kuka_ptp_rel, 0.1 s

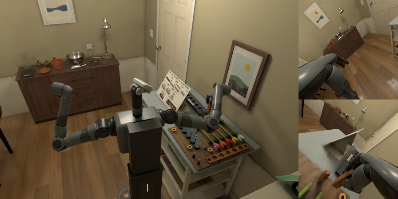R joints -42 67 65 90 100 -85 -40, 287 -697 196, 0 -1 -100, 98 20 0, 19, tips 17 30 123, 25 65 124, 6 65 124, -14 42 57. L joints 7 66 43 127 77 -110 22, 417 443 336, 0 0 -100, -100 0 0, 96, tips 17 13 122, 29 -106 123, 6 -107 125, -18 -107 121. Torso joints 643. Base. Camera -899 206 1186, 79 -24 -56, -28 -96 0

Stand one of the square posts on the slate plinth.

R: PTP_REL {A1 0.05, A2 0.43, A3 0.81, A4 -0.16, A5 0.10, A6 -0.78, A7 0.39}
R: GRIP(3.9)
